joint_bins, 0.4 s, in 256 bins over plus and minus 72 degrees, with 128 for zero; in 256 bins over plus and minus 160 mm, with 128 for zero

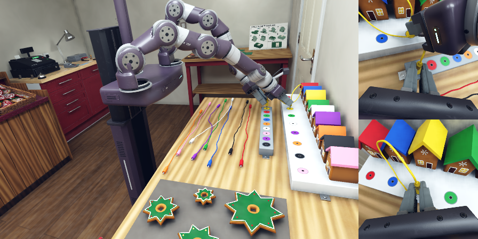R joints -33 63 39 28 133 -8 51, 644 162 928, 65 30 -70, 43 -90 1, 12. L joints 11 21 79 59 123 30 27, 540 184 917, 65 -31 -70, -42 -91 1, 12. Torso joints 800. Base. Camera 543 -915 1359, -36 83 -43, 93 34 -11

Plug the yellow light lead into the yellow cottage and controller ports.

128 136 119 131 130 128 126 0 128 135 127 124 128 127 127 0 128 128 128 128
